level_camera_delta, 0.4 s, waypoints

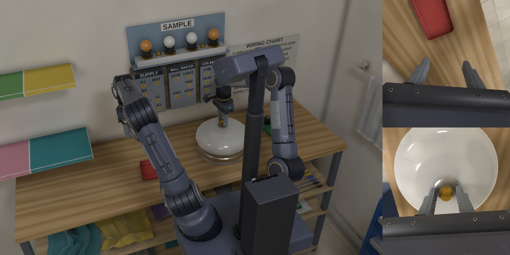R 121 1016 1461, 0 100 0, -46 0 89, 36. L -279 923 1276, 0 100 0, -23 0 -97, 62. Base. Camera 2042, -2 58 81, 100 3 0

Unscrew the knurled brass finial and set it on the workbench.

R500500500500509500486 L500500500 B500500500
